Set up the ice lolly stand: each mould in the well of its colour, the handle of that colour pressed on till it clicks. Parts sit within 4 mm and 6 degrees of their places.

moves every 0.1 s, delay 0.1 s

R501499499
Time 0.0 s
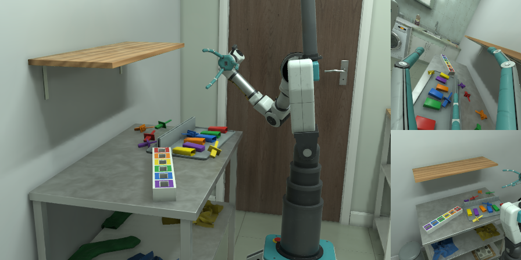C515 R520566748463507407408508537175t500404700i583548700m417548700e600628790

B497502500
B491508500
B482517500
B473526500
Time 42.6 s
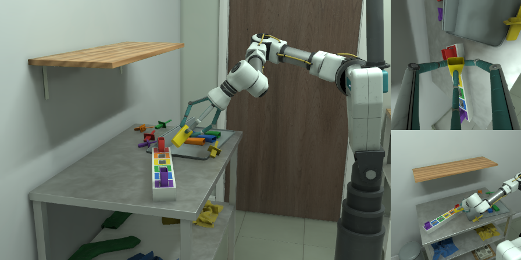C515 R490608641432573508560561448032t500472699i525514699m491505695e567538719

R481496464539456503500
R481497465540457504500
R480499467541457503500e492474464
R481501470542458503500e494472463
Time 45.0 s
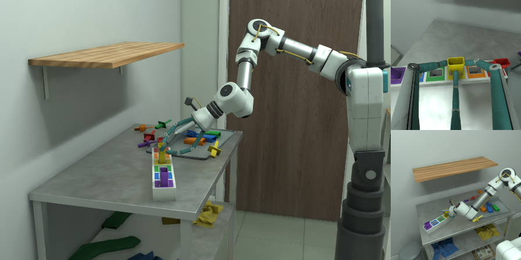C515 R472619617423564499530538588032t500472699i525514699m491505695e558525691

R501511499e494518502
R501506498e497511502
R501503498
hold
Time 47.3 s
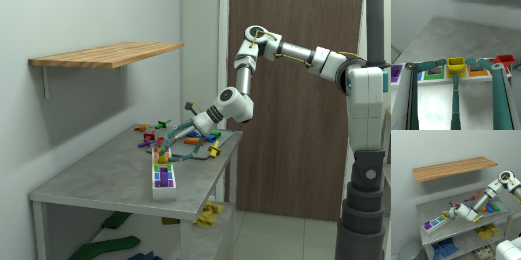C515 R473622617423564498530538588051t500466700i530517700m477513698e556531693

R514466508496505500500i502501500m494504501
R520462517491511499500i502501500
R521466527480522499500t500499500
R521476536471532498500
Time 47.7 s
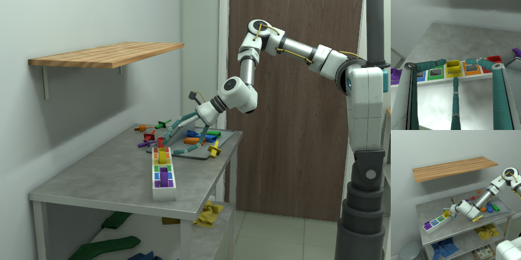C515 R476614619423564499534541585057t500465699i531518700m470517699e559525696

R520485542464539498500
R519490547461543499500
R520494551460545499500
R521496555461546500500
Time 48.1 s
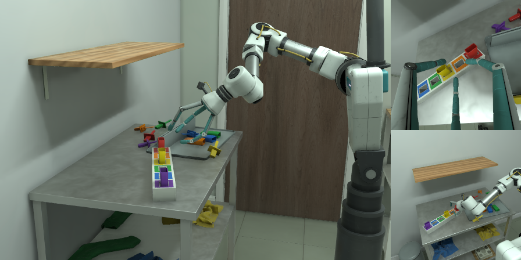C515 R483607633426567505563566542058t500464699i531518700m469518699e564528709

R523499558461546501500e526526550
R524501561462547502500
R525503563462548503500
R525504564462548503500
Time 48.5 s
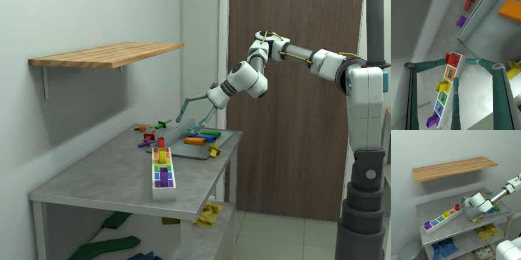C515 R490607652430570512567571478058t500464699i531518700m469518699e572536725

R526505564463548504500
R527506564464549505500e544529545
R527507563465549506500e545526540
R527508561465550507500e546524536
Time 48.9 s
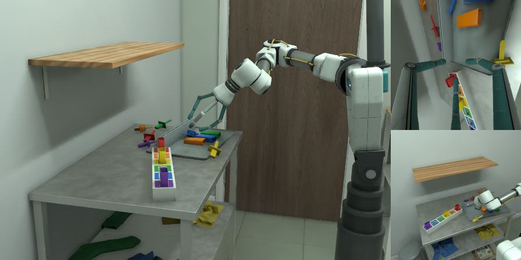C515 R498610673435574518539552424058t500464699i531518700m469518699e584546740

R526510558466550507500
R526511555466551508500
R525511551467551509500
R523512546468551510500
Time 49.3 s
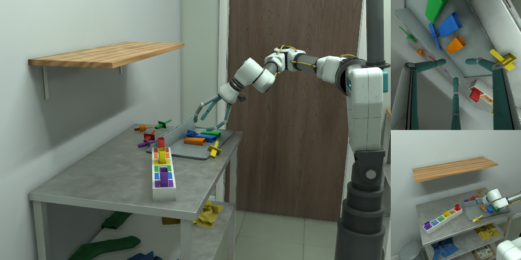C515 R506613692441577523487520403058t500464699i531518700m469518699e597553750

R521512540471548510500e534516516
R518512534473545510500e529513512
R515512527477540509500e524511510
R513513522481534508500e519511507
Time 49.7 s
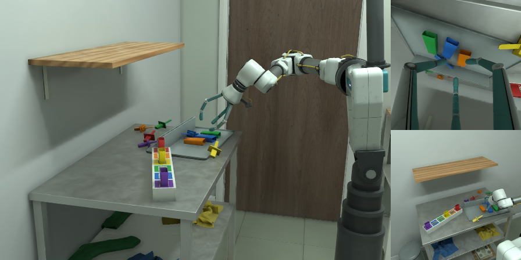C515 R513617705445579528441487421058t500464699i531518700m469518699e608559756

R509515517486526506500
R506515514491518505500
R504512508495510503500
hold
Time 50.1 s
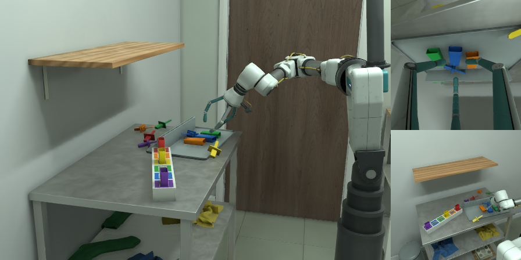C515 R515622711448580530423472443058t500464699i531518700m469518699e613562757

hold
hold
hold
R500505499500501500500
R498512500
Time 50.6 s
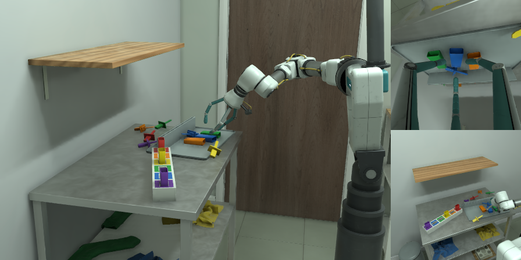C515 R516624712448580530422470445058t500464699i531518700m469518699e614563758

R498517500
R497518500
R498517500
R498514501
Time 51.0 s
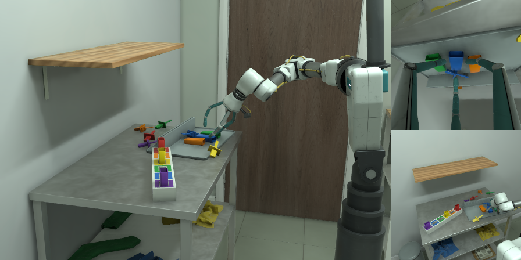C515 R515628712449580531421470446058t500464699i531518700m469518699e613565757

R499512500
R499508500
R499504499500500500500
hold
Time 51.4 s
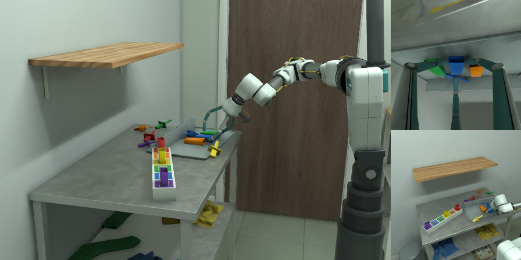C515 R514633713449580531421470446058t500464699i531518700m469518699e613567757

hold
Rt500503500i497499500m502499500
R501499499t500508500i492496500m507496500
Rt500512500i489494500m510494500
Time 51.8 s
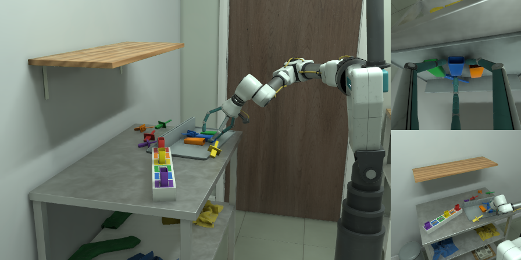C515 R514633713449580531421470446055t500466700i529517700m471517699e613567757

Rt500502500i498498500m502499500
Rt500504498i493494497m505497498
Rt500509497i487490495m509495497
R501498499t500512497i486490495m512493496
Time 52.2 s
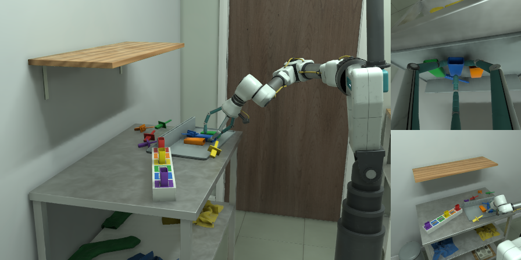C515 R514633713449580531421470446042t500471699i523515699m479512698e613567757

R502494499t500514497i487487496m510494497
R503489498t500514497i489485496
R504482497i490484496
R504477496t500512497i489483495m501500500
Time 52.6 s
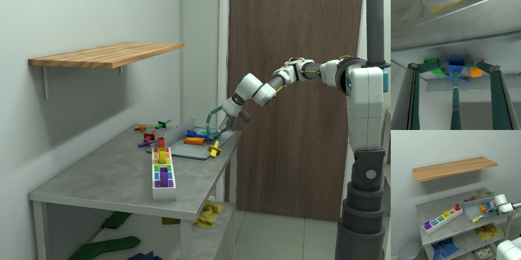C515 R515632713449580531421470446030t500473699i521518699m491505695e613567757

R504475496e503488502
R504477496i490482495
R504483497
hold
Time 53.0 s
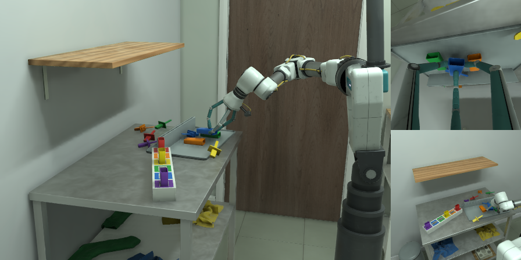C515 R516625712449580531421470446030t500473699i521517699m491505695e613564758

hold
hold
Ri490482495
hold
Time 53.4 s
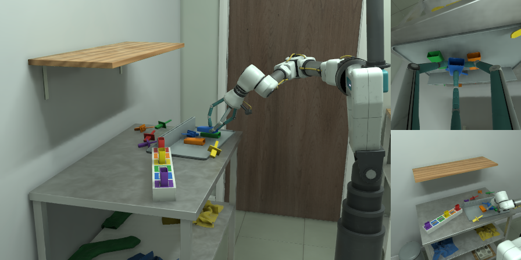C515 R516624712449580531421470446030t500473699i521517699m491505695e613563758

R500497498
R498491493501498499500
R496483485503494498500
R493478475507484495500i490482496
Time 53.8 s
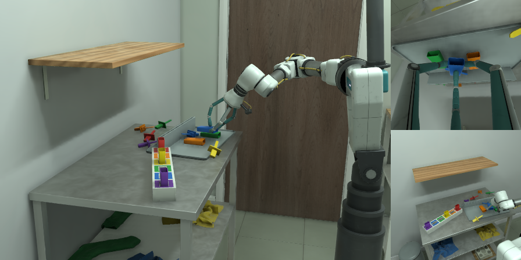C515 R516623711449580531421471445031t500473699i522516699m491505695e613563757

R490477466512473492500
R488478458517462490500
R486480451521454488500e472479487
R485481443524449488500
